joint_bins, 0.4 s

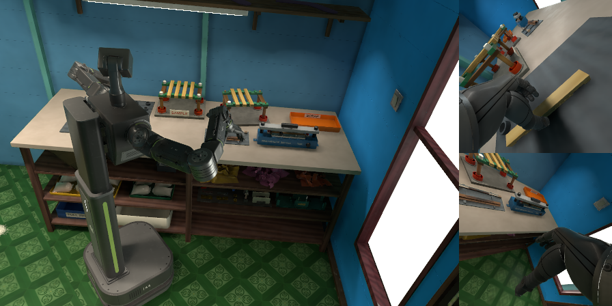R joints 137 79 -121 128 78 -72 50, 451 -300 276, 0 0 -100, 100 0 0, 81, tips 13 -10 103, 18 89 104, 3 90 105, -11 90 102, -24 88 86. L joints 44 99 -83 74 156 -51 -97, 326 599 44, 0 0 -100, -79 62 0, 42, tips 13 -12 105, 18 -67 105, 3 -66 106, -10 -67 102, -23 -69 92. Torso joints 698. Base. Camera -436 -1284 1184, 54 60 -59, 78 -62 8

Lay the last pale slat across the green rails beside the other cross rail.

128 128 128 128 128 128 128 255 128 128 128 128 128 128 128 128 128 128 128 128 128 128 128 127 123 123 123 134 131 121 79 128 125 128 128 132 128 128 132 128 128 132 128 128 130 128 128 128 128 128
